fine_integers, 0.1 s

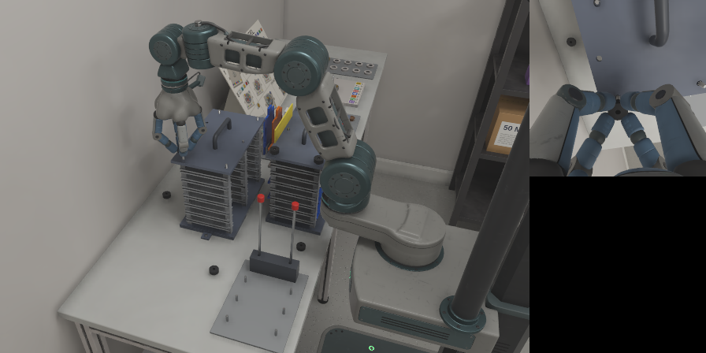R 635 -15 271, 0 0 -100, -56 83 0, 18, tips 0 -17 157, 18 0 157, 0 20 157, -19 0 156. Base. Camera 135 866 951, 24 -75 -62, -95 -31 1
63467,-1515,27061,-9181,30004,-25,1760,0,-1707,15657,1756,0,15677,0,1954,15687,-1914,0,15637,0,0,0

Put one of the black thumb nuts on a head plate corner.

63461,-1525,26564,-9474,29928,-15,265,0,-608,15129,32,0,14737,0,247,14830,-319,0,14801,-1,-1,0
